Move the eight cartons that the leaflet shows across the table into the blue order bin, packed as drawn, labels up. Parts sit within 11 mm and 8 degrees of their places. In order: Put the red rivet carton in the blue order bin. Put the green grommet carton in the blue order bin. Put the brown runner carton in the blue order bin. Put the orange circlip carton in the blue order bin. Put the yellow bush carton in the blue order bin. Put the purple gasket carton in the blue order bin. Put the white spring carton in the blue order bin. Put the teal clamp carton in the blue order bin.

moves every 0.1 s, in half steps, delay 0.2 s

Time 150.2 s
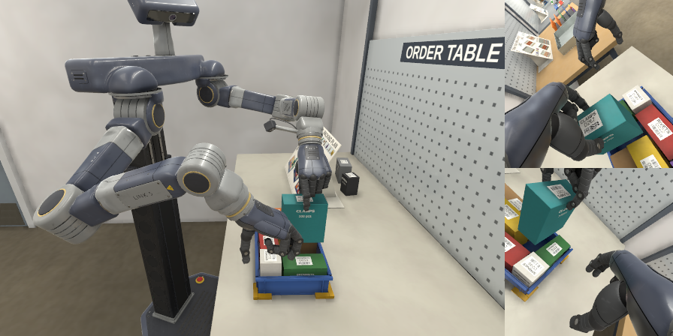C523 R506595359500600500598500518076t515501625i524592626m506592626r490540566l478539559e410571363 L531587399499600500502500600031t515484624i514422625m506455563r490457556l478458551e530549502

L494510503500498497500
L494518503t500477495
L496522504
L499530504
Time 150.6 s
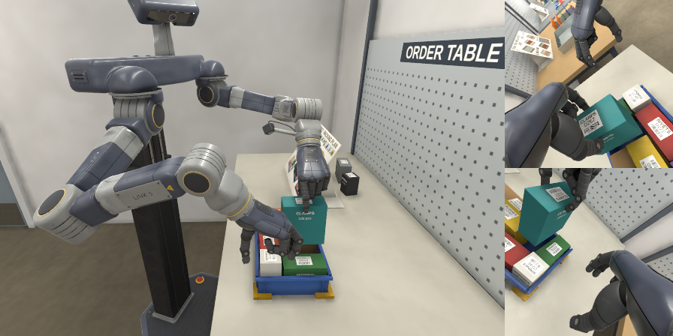C523 R506595358500600500598500518076t515501625i524592626m506592626r490540566l478539559e410571363 L531590399500600500501500600031t515484624i514422625m506455563r490457556l478458551e530550502

L499538504
L497546503e496518499
L497548503
L499548504
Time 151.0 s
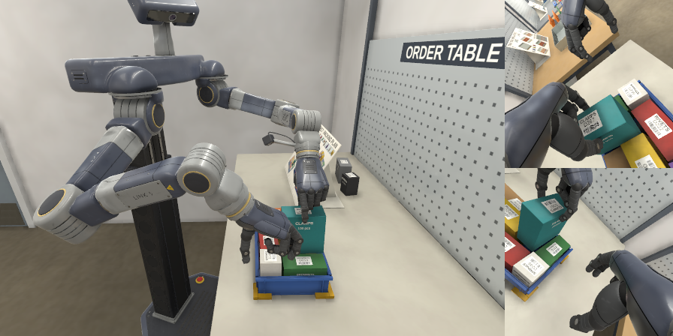C523 R506595359500600500598500518076t515501625i524592626m506592626r490540566l478539559e410571363 L531598399500600500501500600031t513484624i514422625m506455563r490457556l478458551e529554503

L499548504
L499542501
L499534501t503477495
L499522504
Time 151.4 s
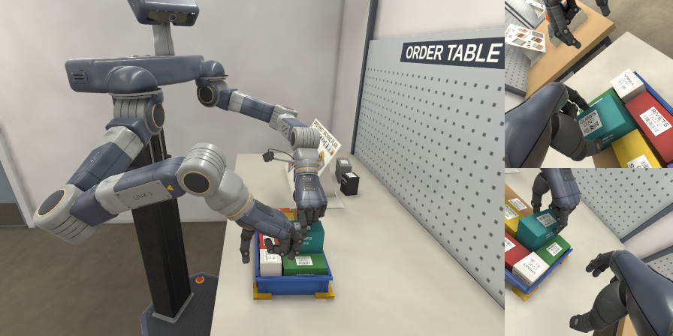C523 R506595359500600500598500518076t515501625i524592626m506592626r490540566l478539559e410571363 L531610399500600500501500600031t513484624i514422625m506455563r490457556l478458551e528560503

L499516504
L499506504
hold
hold
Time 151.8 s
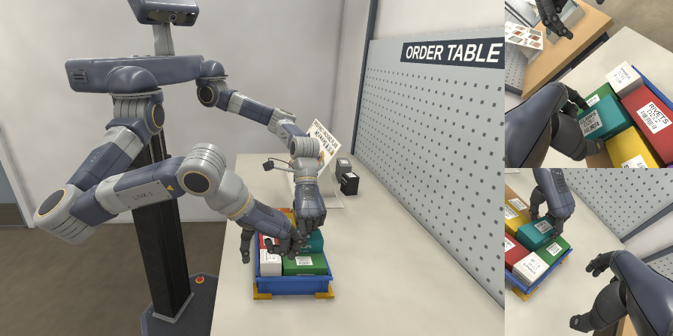C523 R506595359500600500598500518076t515501625i524592626m506592626r490540566l478539559e410571363 L531615399500600500501500600031t515484624i514422625m506455563r490457556l478458551e526563503

Lt500483497i502517497
Lt500494499i501506499
L497496503t500501500i500499500
L499494501t500502500i500498500
L499484501t500503500i500497500
L499474504t500504500i500496500e507482499
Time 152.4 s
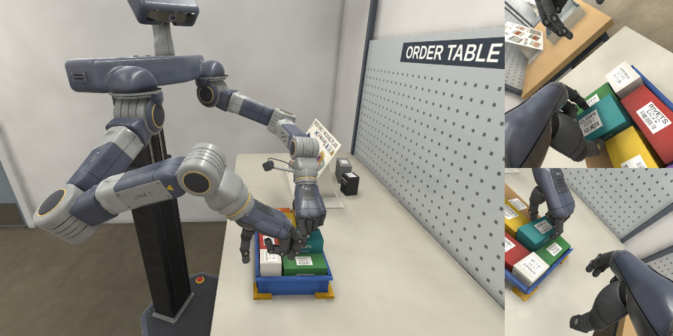C523 R506595359500600500598500518076t515501625i524592626m506592626r490540566l478539559e410571363 L531615399500600500501500600033t515486624i514420625m506455563r490457556l478458551e526563503

L499460510t500512500i500489500m500501505r500501502l501502502
L497450520m500501506r500502506l500501503
L496442538t500507500m500500506r500502506l500502506
L495438557m500500506r500500502
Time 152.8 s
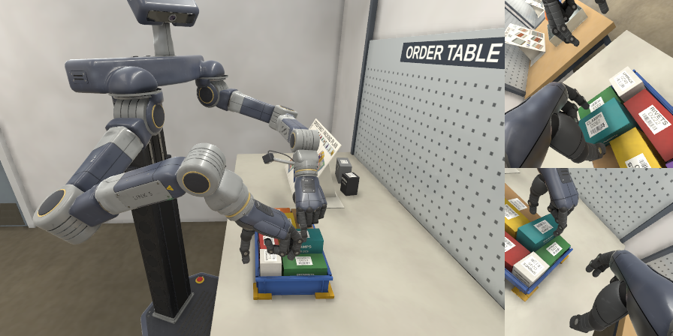C523 R506595358500600500598500518076t515501625i524592626m506592626r490540566l478539559e410571363 L531608400500600500501500600046t514495624i514412625m506456566r490458558l479459552e528560504

L495440568m500500505r500500502l500500503e519476555
L494446572r500500502l501500502
L493456564m500500502
L493464552r500500502
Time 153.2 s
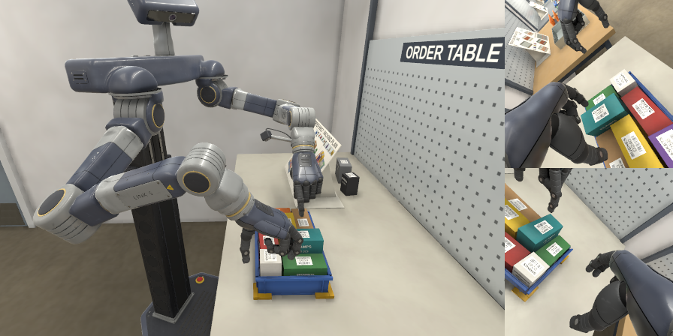C523 R506595359500600500598500518076t515501625i524592626m506592626r490540566l478539559e410571363 L530595412500600500501500600052t514499624i514409625m506456573r490459562l478460558e532556514

L495474540r500500502l500500501
L496482530t501499500
L497490517r500500501
hold
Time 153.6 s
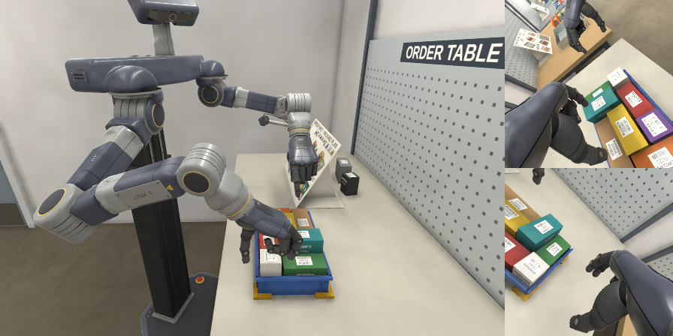C523 R506595359500600500598500518076t515501625i524592626m506592626r490540566l478539559e410571363 L529588423500600500501500600052t514499624i514409625m506456574r490460565l479461559e533554524

hold
hold
hold
hold
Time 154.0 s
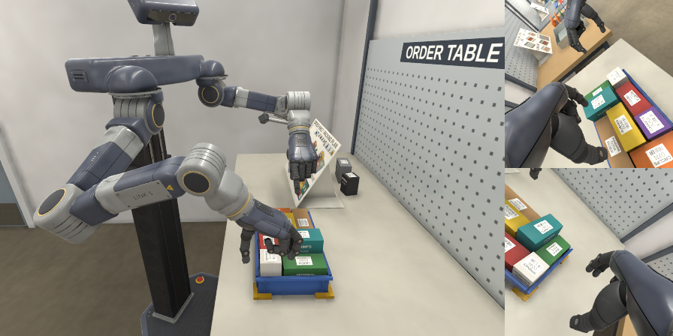C523 R506595359500600500598500518076t515501625i524592626m506592626r490540566l478539559e410571363 L529588424500600500501500600051t515498624i514409625m506456574r490460566l478461560e533553526

hold
hold
hold
hold
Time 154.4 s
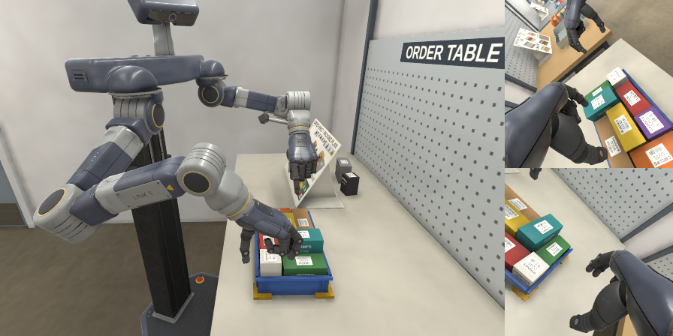C523 R506595359500600500598500518076t515501625i524592626m506592626r490540566l478539559e410571363 L529588424500600500501500600051t515498624i514409625m506456574r490460566l478461560e533553526

done
